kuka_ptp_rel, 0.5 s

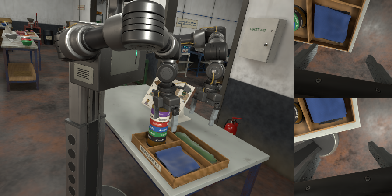R joints 107 17 -104 127 -69 3 136, 411 -92 297, 5 10 -99, 89 -46 0, 108. L joints 104 14 -105 97 -71 16 57, 508 75 296, -6 -9 -99, 89 -46 -1, 108. Torso joints 858. Base. Camera 705 -784 654, -46 82 -34, 85 52 12

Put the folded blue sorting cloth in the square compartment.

R: PTP_REL {A1 1.04, A2 0.59, A3 -0.98, A4 0.62, A5 1.01, A6 0.29, A7 -0.10}
L: PTP_REL {A1 0.64, A2 -0.32, A3 -0.31, A4 0.07, A5 0.41, A6 0.11, A7 0.39}
SET_torso({t1 1.0})
